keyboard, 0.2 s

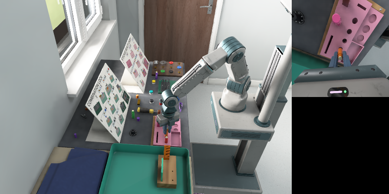R 111 928 896, -1 100 0, 91 1 42, 15. Base. Camera 1005, 0 61 79, 100 0 0

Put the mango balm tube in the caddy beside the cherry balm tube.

> f2 x15
